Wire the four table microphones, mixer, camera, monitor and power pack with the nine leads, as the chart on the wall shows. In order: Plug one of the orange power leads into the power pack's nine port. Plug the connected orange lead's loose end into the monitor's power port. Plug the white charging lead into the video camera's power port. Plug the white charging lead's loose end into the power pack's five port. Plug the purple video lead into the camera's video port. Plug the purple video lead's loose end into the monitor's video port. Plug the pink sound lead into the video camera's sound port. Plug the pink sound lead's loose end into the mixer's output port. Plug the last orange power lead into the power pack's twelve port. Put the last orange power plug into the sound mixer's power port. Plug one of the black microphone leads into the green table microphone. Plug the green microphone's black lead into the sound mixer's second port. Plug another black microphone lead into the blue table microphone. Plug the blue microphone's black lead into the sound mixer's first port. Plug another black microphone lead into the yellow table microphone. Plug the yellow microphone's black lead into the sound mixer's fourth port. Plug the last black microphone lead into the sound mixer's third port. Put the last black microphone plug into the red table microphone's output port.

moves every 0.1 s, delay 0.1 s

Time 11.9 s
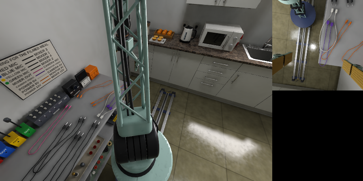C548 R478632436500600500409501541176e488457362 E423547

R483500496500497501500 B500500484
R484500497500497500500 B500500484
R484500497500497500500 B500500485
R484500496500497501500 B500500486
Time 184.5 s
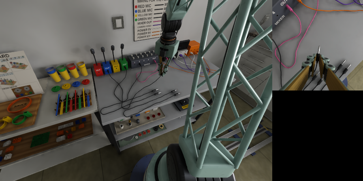C548 R547625412505600505586498448012e544452330 E478547

R467498519500481502500
R467500519501481502500
R468501519501481502500
R467501519501482501500
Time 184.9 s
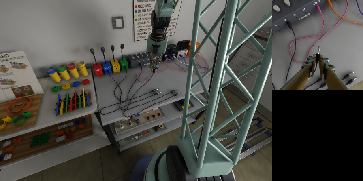C548 R533624421503600505597498475012e538454334 E478547

R467501519501482501500
R467502519500481502500
R468503520500481502500
R469506521501481502500
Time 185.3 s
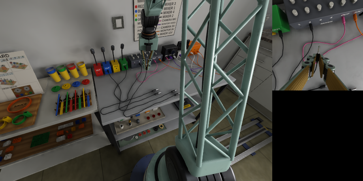C548 R519624429501600505600498504012e532457340 E478547

R471509522501481501500
R475512522501483501500
R479515520501485502500
R486516517501491502500
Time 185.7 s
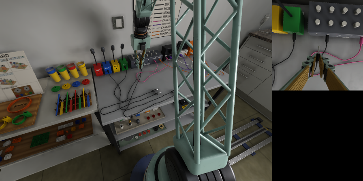C548 R507629438500600505595499531012e526463348 E478547

R492515514
R496513510
R498509507
R499504503
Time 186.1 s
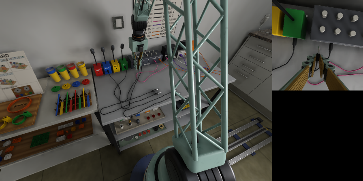C548 R503635444498600505594500535012e523469356 E478547

R500501501501500500500
R500500500
hold
hold
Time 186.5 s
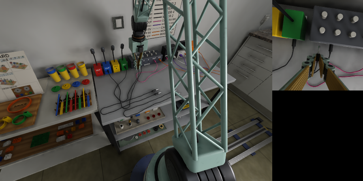C548 R503636444498600506594500535012e523469356 E478547

hold
R498500503
R497499506
R497500507
R497500507
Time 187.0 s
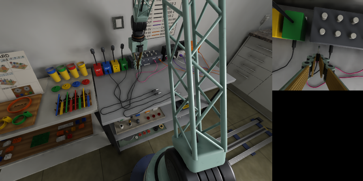C548 R502635446498600506594500535012e522470357 E478547

R497500508
R497499509
R496500511
R496501510
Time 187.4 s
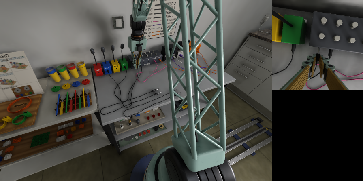C548 R501635449498600505593500535012e522472360 E478547

R496501511
R496500510
R495501513
R495501514
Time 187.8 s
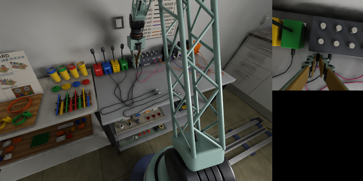C548 R500635453499600504593500535012e521474362 E478547

hold
hold
R498501504
R499500503
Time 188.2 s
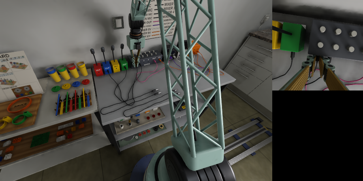C548 R499635455499600505593500536012e520475363 E478547

R500500501
R500500500
R500500499
hold
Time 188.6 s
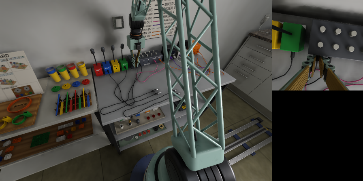C548 R499635454498600506594500535012e521474362 E478547

hold
R500500499500500500513
hold
hold
hold
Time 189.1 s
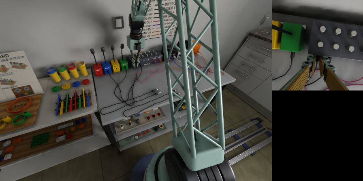C548 R499635454498600506594499535012e520474362 E478547

hold
hold
hold
hold
hold
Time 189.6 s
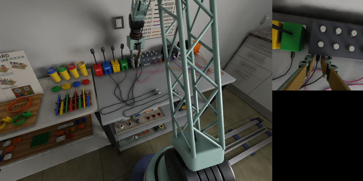C548 R499635454498600506594499535025e521474362 E478547

hold
R501491498
R502482495
R506476486
R509479477500501500500
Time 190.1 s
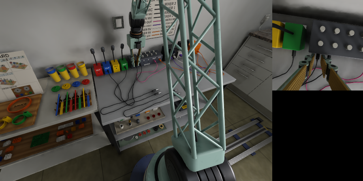C548 R499631453498600506594499535025e521472359 E478547

R511484472500507500500
R511492473501514500500
R512498474501517500500
R513498474500517499500
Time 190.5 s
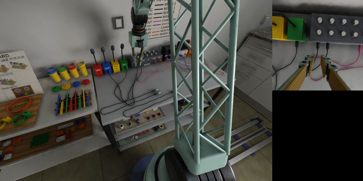C548 R504625442499600509597499525025e525463348 E478547

R513498475500517499500
R513499475500518499500
R514499474501518499500
R514500475501517499500
